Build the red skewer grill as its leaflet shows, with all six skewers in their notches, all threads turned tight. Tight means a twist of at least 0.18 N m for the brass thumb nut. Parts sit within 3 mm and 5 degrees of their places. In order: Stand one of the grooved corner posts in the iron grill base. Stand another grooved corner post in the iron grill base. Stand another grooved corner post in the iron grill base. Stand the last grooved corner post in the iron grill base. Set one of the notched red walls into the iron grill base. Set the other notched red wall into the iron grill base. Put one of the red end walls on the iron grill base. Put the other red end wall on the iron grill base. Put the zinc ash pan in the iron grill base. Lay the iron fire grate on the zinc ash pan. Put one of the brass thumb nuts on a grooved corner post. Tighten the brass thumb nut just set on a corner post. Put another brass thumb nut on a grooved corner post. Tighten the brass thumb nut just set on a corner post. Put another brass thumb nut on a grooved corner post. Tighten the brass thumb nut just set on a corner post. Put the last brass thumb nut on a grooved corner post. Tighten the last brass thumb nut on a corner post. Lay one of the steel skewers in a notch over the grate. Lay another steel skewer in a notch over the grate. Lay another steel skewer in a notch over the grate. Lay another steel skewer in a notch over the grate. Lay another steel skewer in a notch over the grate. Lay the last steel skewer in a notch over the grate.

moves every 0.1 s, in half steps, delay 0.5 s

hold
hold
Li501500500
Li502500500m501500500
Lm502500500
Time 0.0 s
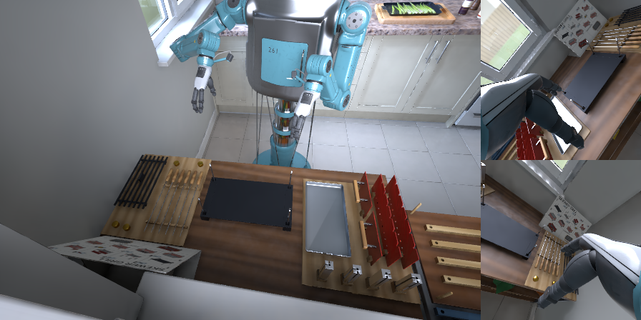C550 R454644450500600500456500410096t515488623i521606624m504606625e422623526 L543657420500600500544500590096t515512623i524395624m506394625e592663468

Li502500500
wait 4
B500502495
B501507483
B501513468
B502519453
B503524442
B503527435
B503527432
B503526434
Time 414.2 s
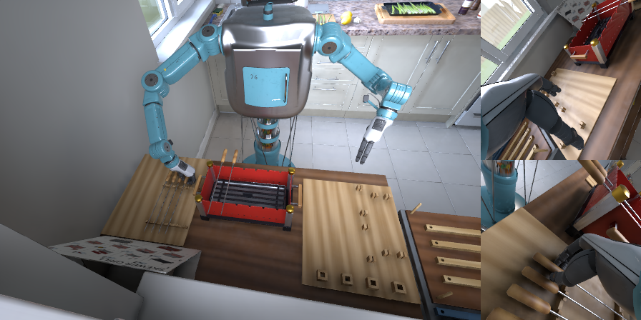C550 R418723411474596507594526477013t515531625i521558626m504559626e399633470 L604676403500600500556500583096t515513623i521396625m504394625e637656485

R500500500t503524491
hold
R500488500
R500470500
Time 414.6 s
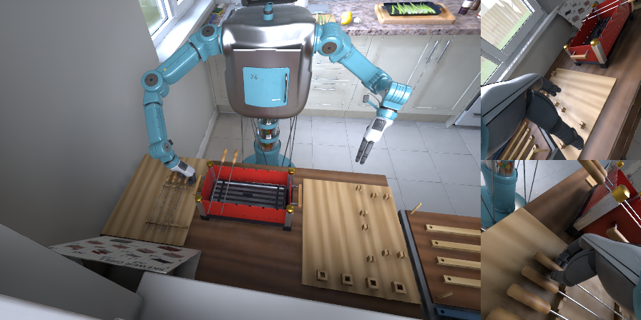C550 R418723411474596507594526477010t515534624i521558625m505560626e399633470 L604676403500600500556500583096t515513623i521396625m504394625e637656485

R500446500
R500428500e478458514
R500410500e476450518
R500398500e478448518
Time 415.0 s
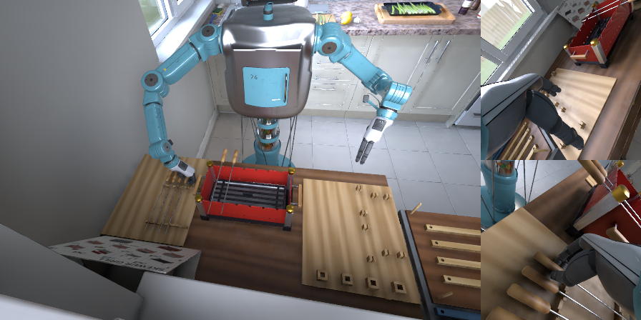C550 R418723411474596507594526477010t515534624i521558626m504560625e399633470 L604676403500600500556500583096t515513623i521396625m504394625e637656485

R500390500498500500500
R502390500
R524404503
R554424502500500500500
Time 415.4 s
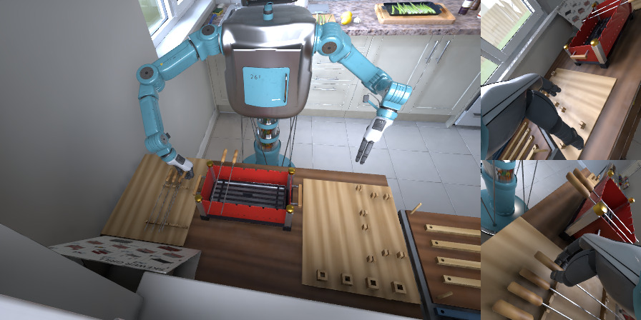C550 R418710411474596506594526477010t515534624i521558626m504560626e396628472 L604676403500600500556500583096t515513623i521396625m504394625e637655485

R582456503
R600482505498500500500e513488473
R610498506e520490462
R612500506
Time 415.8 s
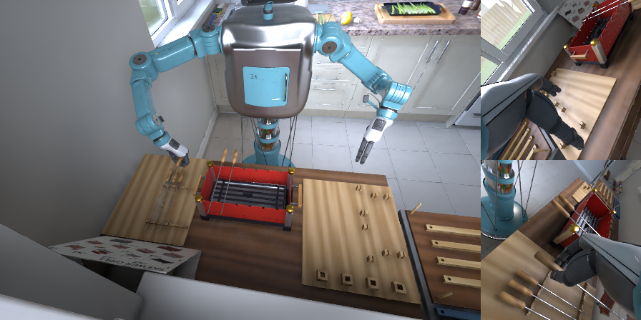C550 R419688411474596505594526477010t515534624i521558626m504560626e391617477 L604676403500600500556500583096t515513623i521396625m504394625e637655485

R612500506
R612500506498500500500
R612500506
R612500506
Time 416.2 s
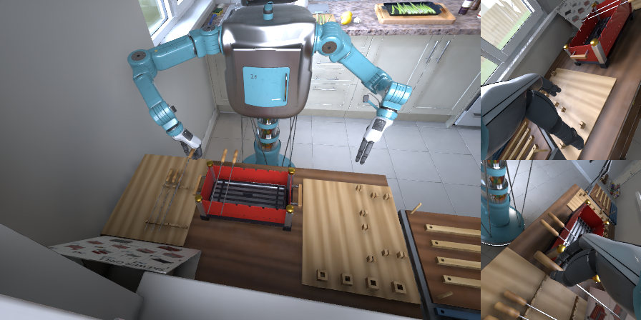C550 R434680412474596505594527477010t515534624i521558626m504560626e392613474 L604676403500600500556500583096t515513623i521396625m504394625e637655485

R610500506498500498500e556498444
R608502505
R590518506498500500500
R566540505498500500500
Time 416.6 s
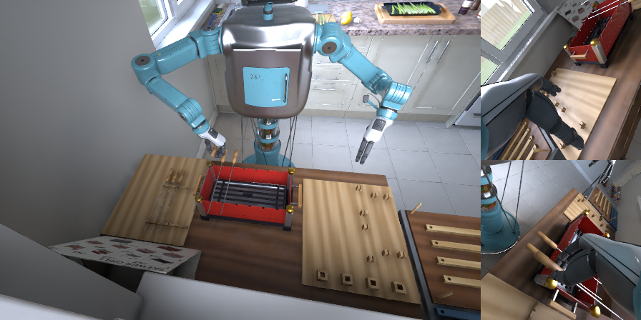C550 R461680413473596504593527476010t515534624i521558626m504560626e399613464 L604676403500600500556500583096t515513623i521396625m504394625e637655485

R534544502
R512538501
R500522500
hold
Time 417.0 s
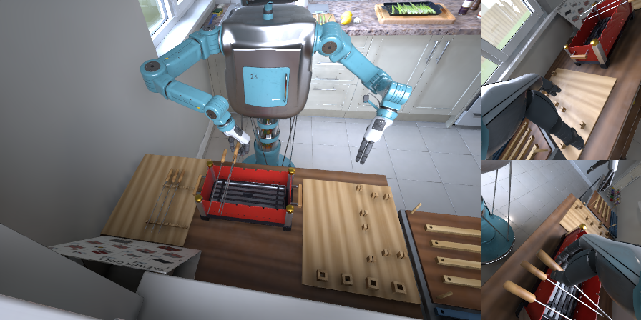C550 R484680413474596503594526476010t515534624i521558626m504560626e411613452 L604676403500600500556500583096t515513623i521396625m504394625e637655485

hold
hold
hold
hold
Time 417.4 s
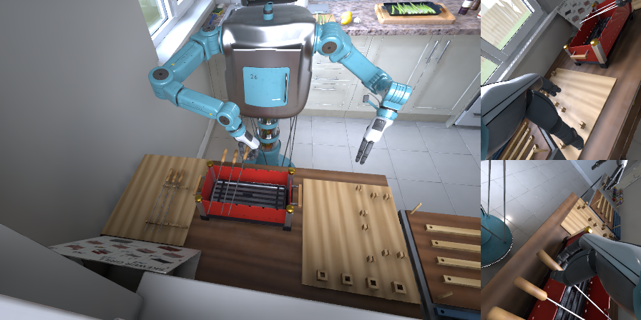C550 R490688414474596503593526476010t515534624i521558626m504560625e417618447 L604676403500600500556500583096t515513623i521396625m504394625e637655485

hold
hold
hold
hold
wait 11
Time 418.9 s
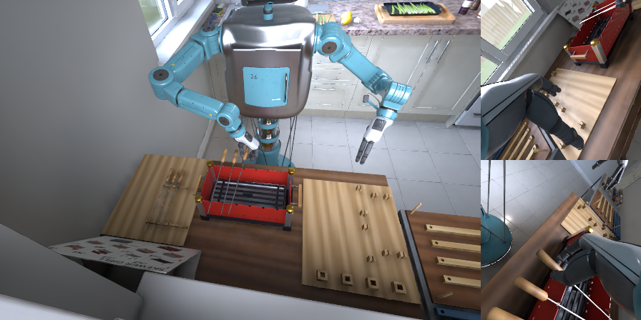C550 R490689414474596502594526476010t515534624i521558626m504559625e417619447 L604676403500600500556500583096t515513623i521396625m504394625e637655485

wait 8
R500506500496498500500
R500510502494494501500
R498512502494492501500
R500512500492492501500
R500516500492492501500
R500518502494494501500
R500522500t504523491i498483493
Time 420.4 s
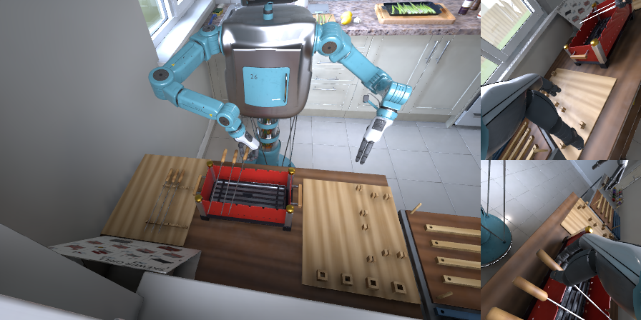C550 R490689414474597502594526476009t515534624i521558626m504559625e417619447 L604676403500600500556500583096t515513623i521396625m504394625e637655485

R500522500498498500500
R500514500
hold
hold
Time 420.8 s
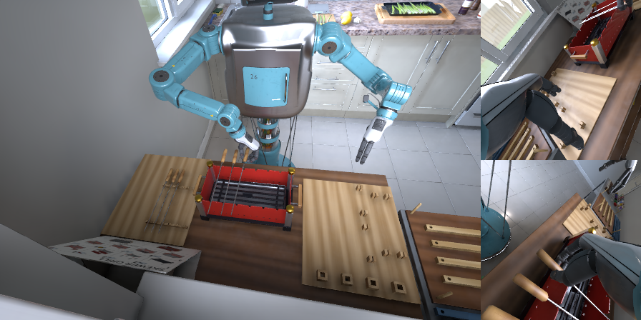C550 R490692414473596494595525480009t516534624i521558626m504559625e417620448 L604676403500600500556500583096t515513623i521396625m504394625e637655485

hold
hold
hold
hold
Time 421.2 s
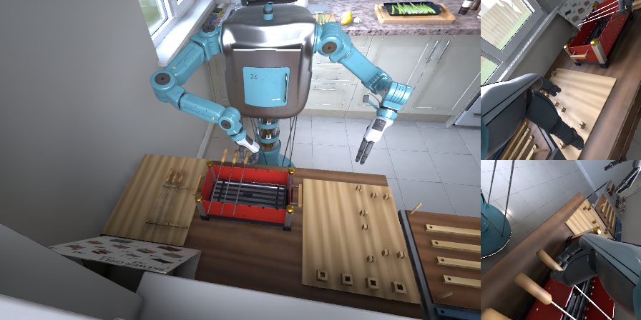C550 R490696414473596492595525482009t515534624i519558625m504559625e417623448 L604676403500600500556500583096t515513623i521396625m504394625e637655485

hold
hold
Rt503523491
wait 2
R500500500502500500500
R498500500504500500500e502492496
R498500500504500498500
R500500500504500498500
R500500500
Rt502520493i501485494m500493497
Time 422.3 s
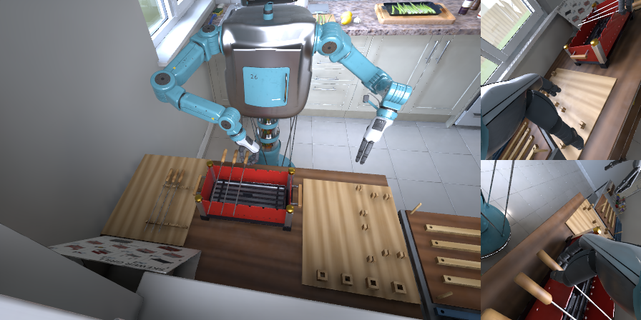C550 R490696414473596492595525482009t515534624i519558625m504559625e417623448 L604676403500600500556500583096t515513623i521396625m504394625e637655485

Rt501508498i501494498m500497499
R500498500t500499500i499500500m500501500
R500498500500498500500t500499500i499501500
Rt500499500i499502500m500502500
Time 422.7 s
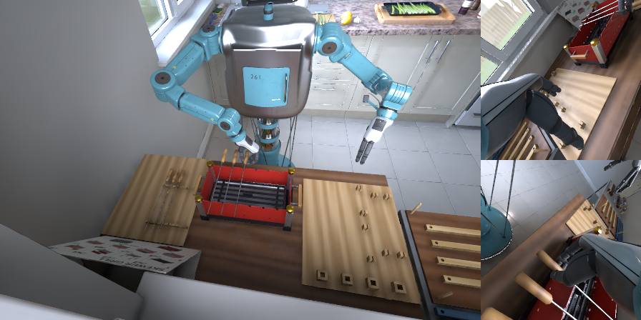C550 R490696414473596495595525482009t515534624i519558625m504559625e418622447 L604676403500600500556500583096t515513623i521396625m504394625e637655485

R500488500t500499500i500502500m500502500
R500474500t500496500i499505500m500504500
R496452500i501505500m500504500
R490436499502502500500t500498500m500502500
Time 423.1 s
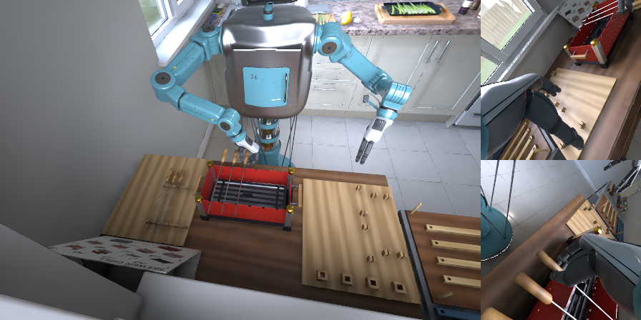C550 R490696414474596495595525483012t515532625i520559626m504560625e418622447 L604676403500600500556500583096t515513623i521396625m504394625e637655485

R458446498i502501500
R422470498502502500500
R398488497504502500500e436486552
R394496497504502500500e440488556
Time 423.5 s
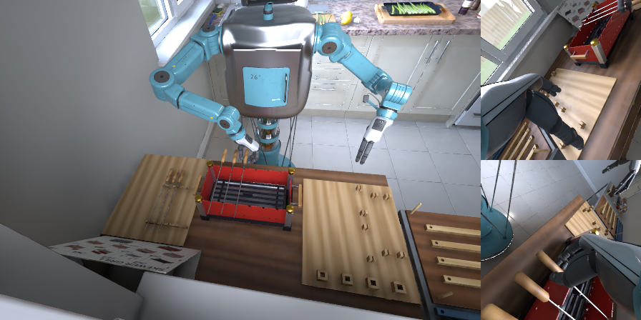C550 R490692414474596495595525484018t515530625i519563626m504563625e417621447 L604676403500600500556500583096t515513623i521396625m504394625e637655485

R394500497502504500500e448494555
R394502497502504500500e452496557
R392500497504502500500
R392500497
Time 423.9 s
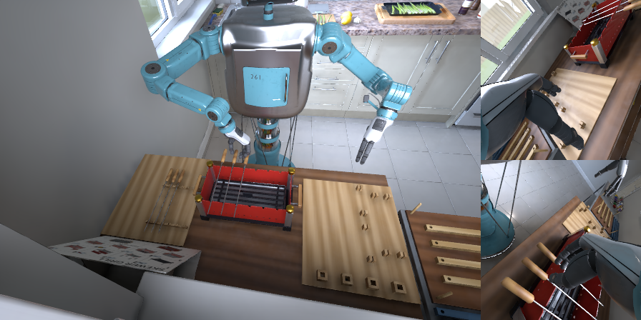C550 R481683413473596496595526483021t515529625i521565626m504565625e410615452 L604676403500600500556500583096t515513623i521396625m504394625e637655485

R394500497502502500500
R394500497502504500500
R394506497
R396512497504502500500
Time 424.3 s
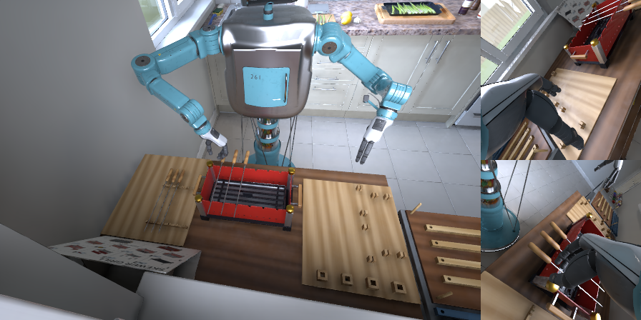C550 R456683413474597499595525481021t515529625i521565626m504565625e398614464 L604676403500600500556500583096t515513623i521396625m504394625e637656485

R404532496504502500500e495504512
R416554495504504500500
R440578498
R464594498502502502500
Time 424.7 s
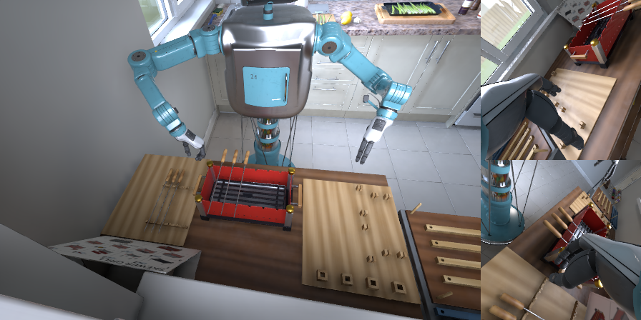C550 R433683413474597501595525480021t515529625i521565626m504565625e392614475 L604676403500600500556500583096t515513623i521396625m504394625e637655485

R484594498502502502500
R496586500502502500500
R500566500
R500546500
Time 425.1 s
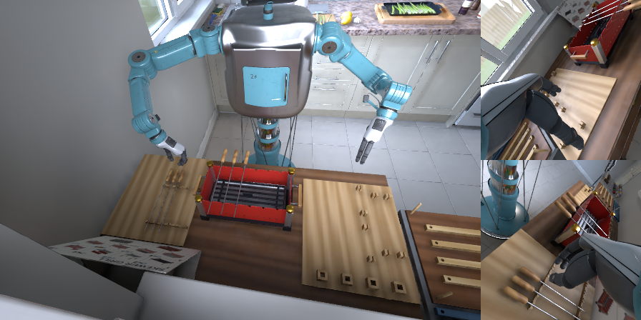C550 R414691412475597504594525478021t515529625i521565626m504565625e390616479 L604676403500600500556500583096t515513623i521396625m504394625e637655485

R500524500
hold
hold
hold
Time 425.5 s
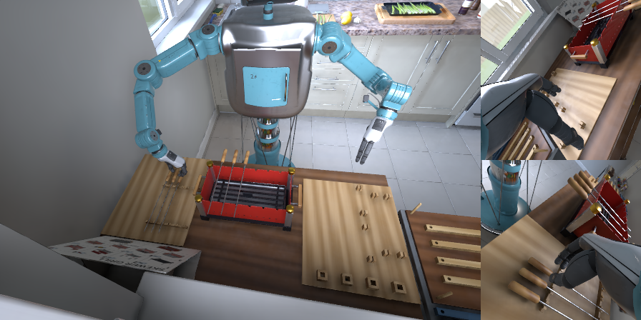C550 R410710412475597506594526478021t515529625i521565626m504565625e394625475 L604676403500600500556500583096t515513623i521396625m504394625e637655485

hold
hold
hold
hold
hold
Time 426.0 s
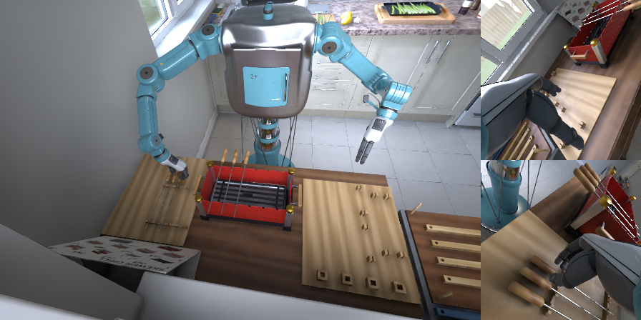C550 R410715412475597506594526478021t515529625i521565626m504565625e395628473 L604676403500600500556500583096t515513623i521396625m504394625e637655485

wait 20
R504510498
R508520497502502500500
R506528499e509510487
R502532500e509510489
R500530500
R498524500t500505500i500495500m500497500
R496512502t500507500i500493500m500495500
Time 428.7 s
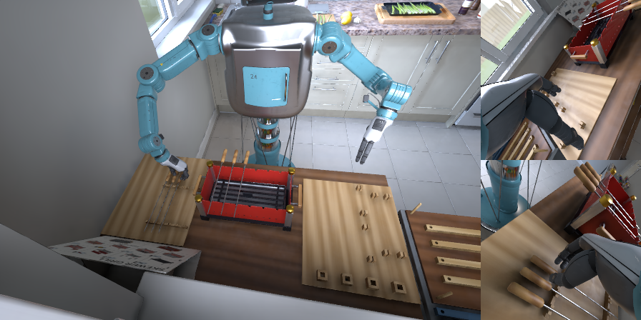C550 R411716412475597506594526478021t515529625i521565626m504565625e396628473 L604676403500600500556500583096t515513623i521396625m504394625e637655485

R496504502i500493500m500495500
Rt501501499i500493499m500494499
Rt501504499i500497499m500499500
Rt501513496i500493497m501497498
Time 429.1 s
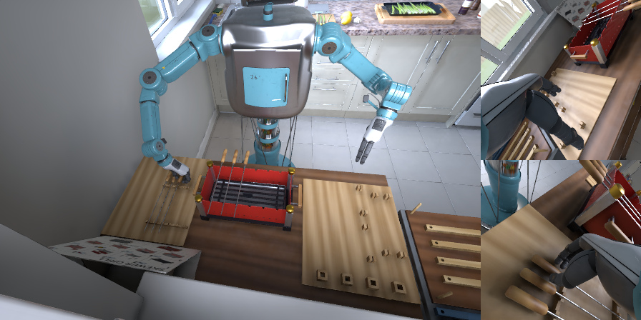C550 R411721412475596507594526477021t515529625i521565626m504565625e398631471 L604676403500600500556500583096t515513623i521396625m504394625e637656485

Rt502523493i499489496m501496498
Rt503527490i499484494m501493497
hold
Ri499483493m500492496
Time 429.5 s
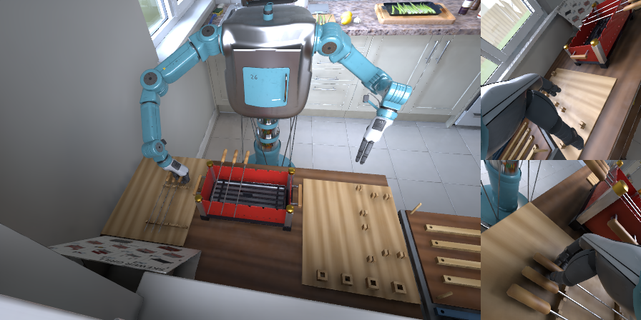C550 R411723412475597507594526477013t515531625i521558626m504559626e398632471 L604676403500600500556500583096t515513623i521396625m504394625e637656485

hold
hold
R500486500
R500468500
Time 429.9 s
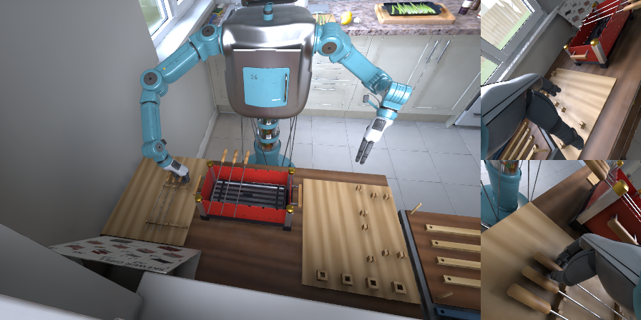C550 R411723412475596507594526477010t515534625i522558626m505560625e398632471 L604676403500600500556500583096t515513623i521396625m504394625e637656485

R500446500
R500428500
R500410500498500500500
R500398500e475448526
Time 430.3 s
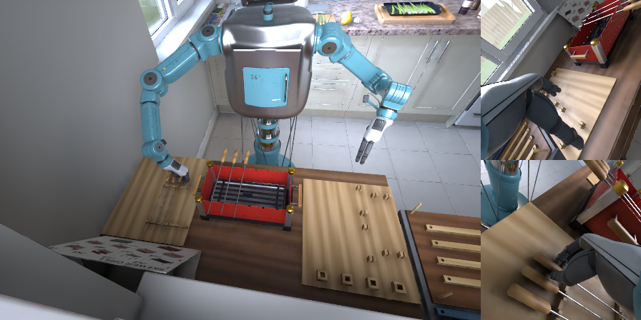C550 R411723412475596507594526477010t515534625i523558626m504560625e398632471 L604676403500600500556500583096t515513623i521396625m504394625e637656485

R500394500e480448522
R504394498500500500500e486454517
R522404500
R546420501
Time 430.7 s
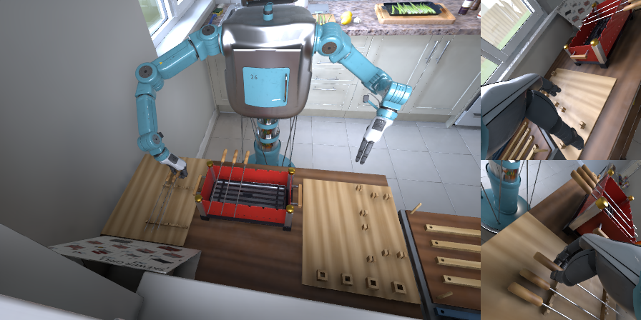C550 R411710412475596507594526477010t515534625i523558626m504560625e395627473 L604676403500600500556500583096t515513623i521396625m504394625e637656485

R574454500500500500500
R597482498
R609498499498500500500e516496467
R611500500e520494460
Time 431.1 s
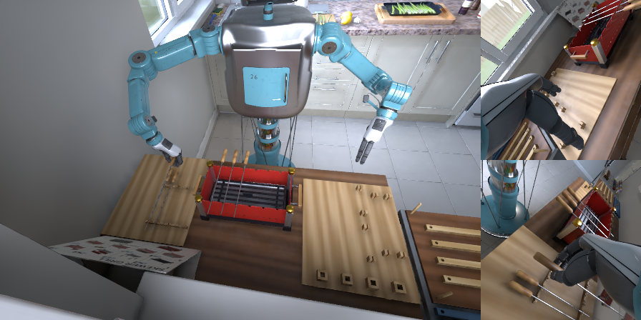C550 R411688412474597505594526477010t515534625i523558626m504560625e390616478 L604676403500600500556500583096t515513623i521396625m504394625e637655485

R610500502
R608500501
R608500501t504525490
R608500501498500500500
